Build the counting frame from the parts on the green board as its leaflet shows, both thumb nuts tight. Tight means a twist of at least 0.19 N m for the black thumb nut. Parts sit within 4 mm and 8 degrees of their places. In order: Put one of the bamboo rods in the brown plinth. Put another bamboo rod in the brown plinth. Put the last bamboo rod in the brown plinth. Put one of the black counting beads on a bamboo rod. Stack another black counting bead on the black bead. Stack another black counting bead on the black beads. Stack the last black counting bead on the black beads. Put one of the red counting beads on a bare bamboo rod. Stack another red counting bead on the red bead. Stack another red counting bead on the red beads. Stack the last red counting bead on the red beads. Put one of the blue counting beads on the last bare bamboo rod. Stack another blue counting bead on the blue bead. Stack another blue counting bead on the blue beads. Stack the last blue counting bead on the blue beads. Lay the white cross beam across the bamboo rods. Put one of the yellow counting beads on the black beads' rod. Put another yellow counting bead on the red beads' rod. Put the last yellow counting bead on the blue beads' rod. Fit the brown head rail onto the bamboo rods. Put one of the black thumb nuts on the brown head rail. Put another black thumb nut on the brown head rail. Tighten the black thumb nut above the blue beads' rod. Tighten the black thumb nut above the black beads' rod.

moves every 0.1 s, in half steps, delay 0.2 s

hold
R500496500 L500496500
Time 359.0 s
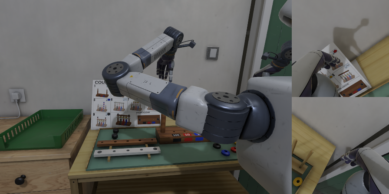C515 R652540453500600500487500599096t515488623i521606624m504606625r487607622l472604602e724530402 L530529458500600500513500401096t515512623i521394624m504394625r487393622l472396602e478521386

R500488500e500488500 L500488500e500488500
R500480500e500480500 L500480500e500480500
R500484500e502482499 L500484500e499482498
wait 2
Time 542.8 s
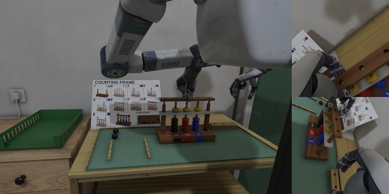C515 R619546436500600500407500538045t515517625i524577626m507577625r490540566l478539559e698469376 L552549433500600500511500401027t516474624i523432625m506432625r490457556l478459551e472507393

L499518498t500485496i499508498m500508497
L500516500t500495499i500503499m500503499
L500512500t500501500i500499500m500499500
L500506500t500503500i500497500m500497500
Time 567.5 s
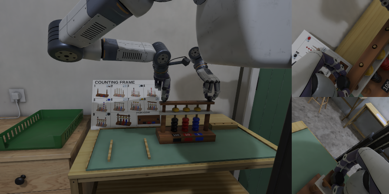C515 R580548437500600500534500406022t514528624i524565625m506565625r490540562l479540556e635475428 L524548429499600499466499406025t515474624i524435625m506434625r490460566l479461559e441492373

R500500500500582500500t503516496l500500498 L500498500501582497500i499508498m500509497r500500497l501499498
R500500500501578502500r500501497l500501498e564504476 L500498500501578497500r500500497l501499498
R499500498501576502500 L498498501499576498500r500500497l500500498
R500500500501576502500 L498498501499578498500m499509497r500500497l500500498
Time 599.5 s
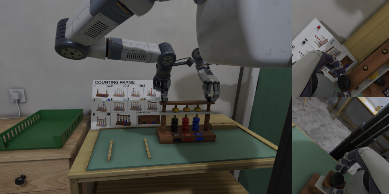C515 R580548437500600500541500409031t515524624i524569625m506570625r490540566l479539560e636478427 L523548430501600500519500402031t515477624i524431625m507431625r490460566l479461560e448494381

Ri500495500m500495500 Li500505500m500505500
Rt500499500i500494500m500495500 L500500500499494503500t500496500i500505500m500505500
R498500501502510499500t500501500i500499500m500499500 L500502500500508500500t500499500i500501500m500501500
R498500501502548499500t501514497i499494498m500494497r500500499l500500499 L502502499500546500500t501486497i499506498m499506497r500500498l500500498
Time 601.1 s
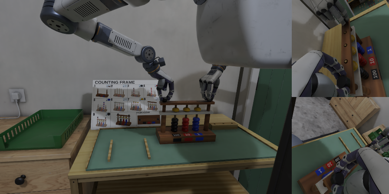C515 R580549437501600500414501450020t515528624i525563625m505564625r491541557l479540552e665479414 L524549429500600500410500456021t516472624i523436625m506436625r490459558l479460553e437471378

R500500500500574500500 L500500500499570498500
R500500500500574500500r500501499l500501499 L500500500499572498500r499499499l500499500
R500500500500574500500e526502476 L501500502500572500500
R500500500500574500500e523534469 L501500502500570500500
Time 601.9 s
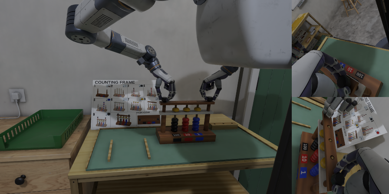C515 R580549436500600499412500547020t513528624i525563625m505564625r490543556l478542551e678481403 L524549429500600500412500548021t517472624i523436625m506436625r490457556l478458551e448478389

R504498503502568499500 L497498499499566503500t498469487
R504498505502560499500 L497498499499558503500
R504498503500554500500 L496500500501552502500e535492527
R505498502500548500500t511531488i496483494m500483493 L496500497500546500500
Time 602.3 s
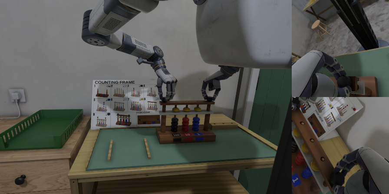C515 R580549436500600500444500583020t511529624i525563625m505565625r490543556l478542551e676492400 L524548430500600500445500583021t519472624i523436625m506437625r490457556l478458551e457479397

R504498503501542497500 L497500499500540500500t495469487i499515495
R504498503501536497500 L497500499499534503500e524488517
R505498502499530498500t515531487m499482492 L497500499501528502500t493469487
R505498502499526498500e481508511 L499500498501526502500
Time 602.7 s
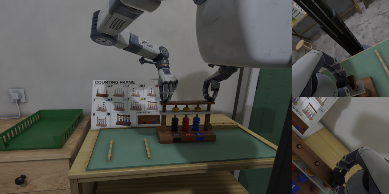C515 R580549437499600500474500596019t509529624i525561625m506565626r490543556l478542551e670499401 L523549430501600500474500597019t520472624i523438625m506437625r490457556l478458551e465478402

R505498502499524498500 L496500497500524500500t492469487i498512496
R504498503499520498500t517532487 L499500498500518500500
Rt516531488i496486494m499483492 Lt498472489i499504499
R500498500t510516496i498494498m499491497 L505498497t497486496i500502500m500508497
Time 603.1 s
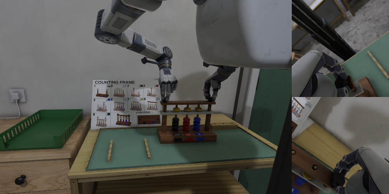C515 R580549437500600500488500599019t508528623i525560625m506565626r490543556l478542551e667501403 L523549430500600500489500599016t517471624i523444623m506436625r490457556l478458551e467477404

R498496501t501500500i500501500m500500501 L506496499t500501500i500499500m500500501
R497496499t501498500i500503500m500502500 L506496499t500502500i500498500m500498500
Rt501496500i500505500m500504500 L506498499t499504500i500496500m500496500
Rt504492500i501512500m500510499r500499502l500499502 Lt498508500i500488501m500491499r500501502l500501502
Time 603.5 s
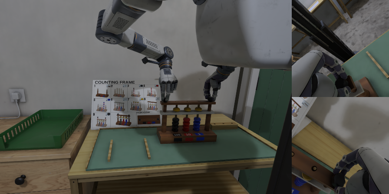C515 R580548437500600500490500599022t506526624i526561625m506566626r490543556l478542551e667502403 L523548430500600499490501600019t518473624i523442624m506435626r490457556l478458551e467477404

R500500500t506493500i499510500r500499504l500499503 Lt497508500i500485501m500493500r500501504l500501503
Rt506497500m500503499r500497505l501498506 Lt497505500r501503505l501502505
Rt504500501r500499506l500499504 Lt499500500i500496501r500501506l501501503
R500496500t502498501i499504501m500501500l500500503 L500496500t500501500i500497501m500497500l501502503
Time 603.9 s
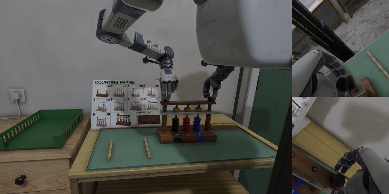C515 R580548437500600500490500600040t512519624i525572625m506575626r490541559l478541553e666502403 L524548429500600500490500600038t516481624i523429625m506427626r490459559l478459553e468477404

R500478500r500501503l500500502 L500476500t500501500r500499503l501501503e496482502
R503458501500498500500t501494500i499507500m500507500r500500502 L496458500500498500500t500506500i500494500m500494500r500500502e488470499
R514448502500494500500t501483500i500517500m500518500r500500502 L485448496500494500500t500517500i500483500m500483500r500500502l500500502
R530450508500488500500t500478500i500521500m500522500l501500501 L470452492500488500500t500523500i500478500m500478500
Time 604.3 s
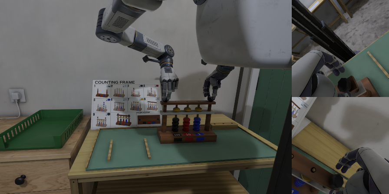C515 R580545437500600500490500600044t514517625i524576626m506576625r490541564l478540558e666501404 L524545430500600500490500600043t515482624i523424626m507424626r490459564l479461558e468476404

R553462512500478500500i500516500 L448462485500478500500l500500501
R570476517500468500500t500492499 L430474483498468501500i500492499
R580486519500464500500l500499501 L419484479498464501500t500502500e422484440
R583486520500462500500 L417488480500464500500
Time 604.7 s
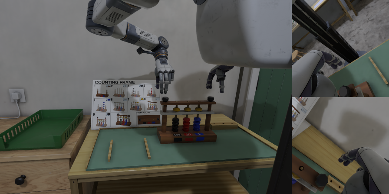C515 R587537439500600500479500598088t515495625i524598626m507598625r490540566l479540559e673494402 L516537428500600500479500598088t515505624i523402626m507402626r490460566l479461559e460470401

R583486520500464500500 L417488480500464500500
R580488519500466500500 L420488481500464500500
R568490516500470500500 L431490482500470500500
R551492513501478502500 L449492487500478500500
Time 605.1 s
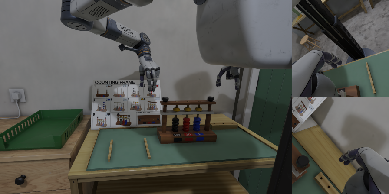C515 R606534443501600500452500588089t515494624i524599626m507599625r490540566l478539560e692479385 L498534423500600500452500588090t515506625i523401625m507401626r490460566l479461559e442468385

R529496508501488502500 L472496493498488501500
hold
hold
hold
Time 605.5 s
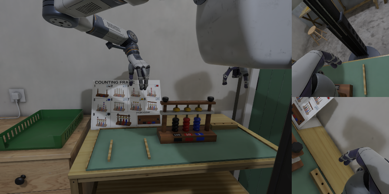C515 R613533445500600501444499583089t515494624i524599626m507599625r490540566l478539560e696475380 L491532421500600500443500582090t515506625i523401625m507401626r490460566l479461559e438467379

hold
hold
hold
hold
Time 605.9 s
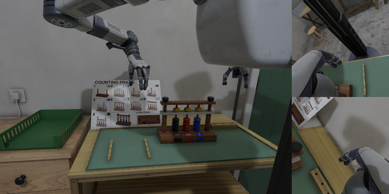C515 R613533445500600500444500583089t515494624i524599626m507599625r490540566l478539560e696475380 L491533421500600500443500582090t515506625i523401625m507401626r490460566l479461559e438467379

hold
hold
hold
hold
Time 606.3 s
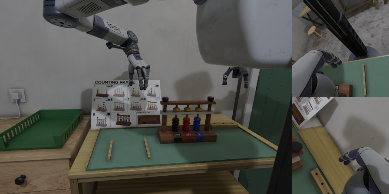C515 R613533445500600500444500583089t515494624i524599626m507599625r490540566l478539560e696475380 L491533421500600500444500583090t515506625i523401625m507401626r490460566l479461559e438467379

hold
hold
hold
hold
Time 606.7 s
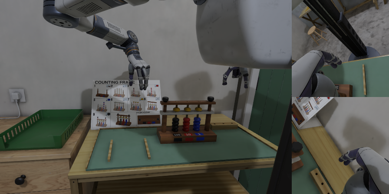C515 R613533445500600500444500583089t515494624i524599626m507599625r490540566l478539560e696475380 L491533421500600500444500583090t515506625i523401625m507401626r490460566l479461559e438467379

done
